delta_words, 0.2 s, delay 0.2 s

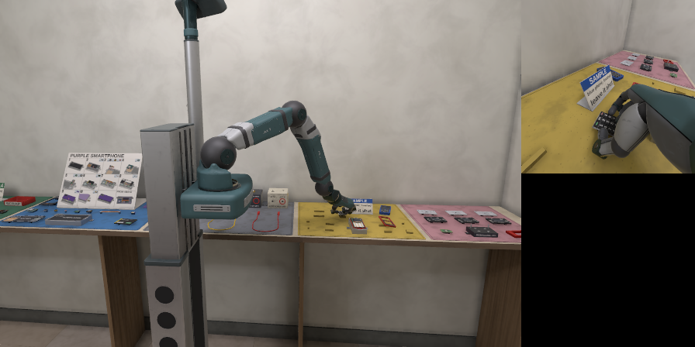R 372 538 1519, -1 83 56, 100 0 2, 19, tips 17 22 107, 17 69 108, 6 44 68. Base. Camera 1405, 0 22 98, 100 1 0

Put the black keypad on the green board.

R right 10 up 34 near 32 tipnear 2 cw 1 close 3t500501499i501497498m500500500 B500500500
